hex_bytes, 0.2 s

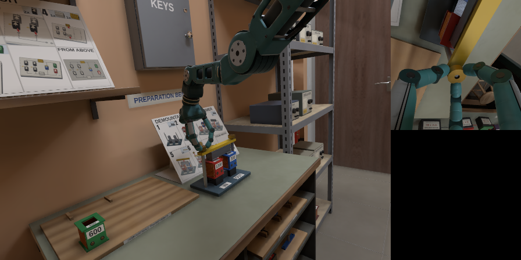R -2 208 745, 17 97 -19, 65 -26 -72, 24, tips 0 -20 152, 18 11 152, -17 10 152. Base. Camera 1203, -2 20 98, 99 11 0

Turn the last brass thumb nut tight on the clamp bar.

8038097EB80681C797D3F8007A981C8488488217BE83581B800800800
